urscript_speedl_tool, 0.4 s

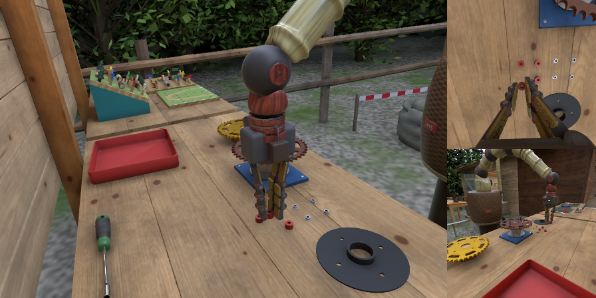R 65 368 501, 0 100 0, 93 0 36, 16. Base. Camera 435, -3 41 91, 100 8 0

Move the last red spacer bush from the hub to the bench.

speedl(in_tool([0.000, 0.000, 0.085, 0.00, 0.00, 0.00]), a=5)
rq_move(232)
set_base([0.000, 0.000, 0.000])
